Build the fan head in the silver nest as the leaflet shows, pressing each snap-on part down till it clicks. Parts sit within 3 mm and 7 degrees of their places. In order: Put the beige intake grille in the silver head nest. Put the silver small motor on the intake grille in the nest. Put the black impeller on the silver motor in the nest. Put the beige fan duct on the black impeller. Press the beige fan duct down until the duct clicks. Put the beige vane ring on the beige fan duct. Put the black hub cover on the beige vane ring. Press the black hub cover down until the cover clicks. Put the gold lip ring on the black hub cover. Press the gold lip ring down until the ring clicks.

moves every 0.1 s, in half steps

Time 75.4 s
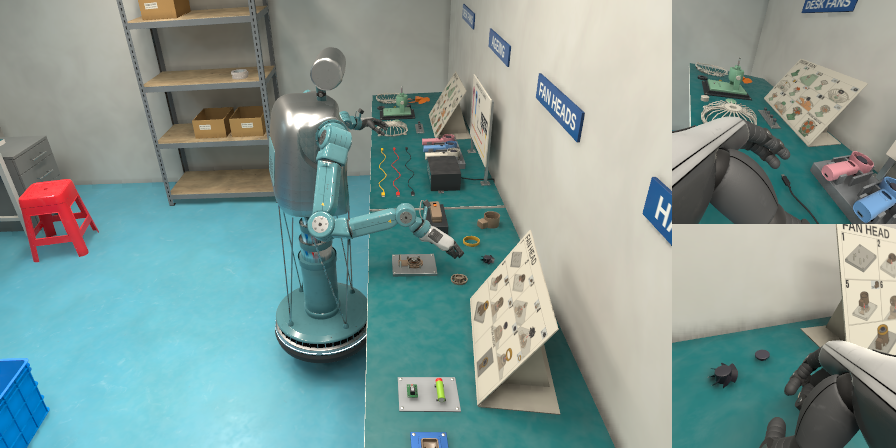C530 R579747621545583533559500419017t517525607i517569607m506543574e470719631 L541724872584550479476500403075t515498625i524409625m506409625e424712842

R607520483497500503500
R595524484
R571520489497502501500
R547516493
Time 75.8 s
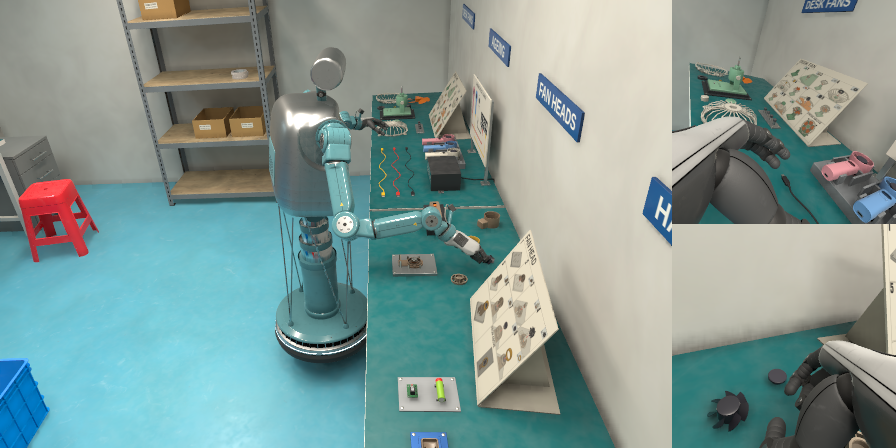C530 R599751618543584532559500419017t517525607i517569607m506543574e490719630 L541724872584550479476500403075t515498625i524409625m506409625e424712842

R523510497
hold
hold
hold
hold
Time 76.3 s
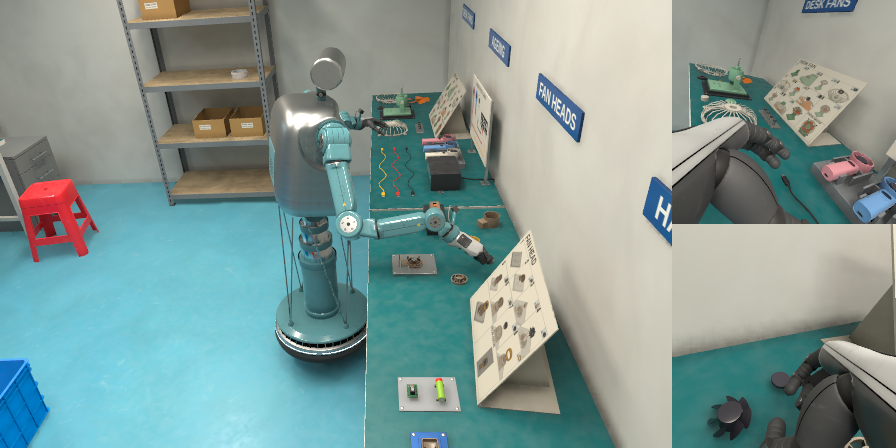C530 R601752617543585531559500419017t517525607i517569607m506543574e493720630 L541724872584550479476500403075t515498625i524409625m506409625e424712842

R508504510
R519506520
R528510530
R532512537
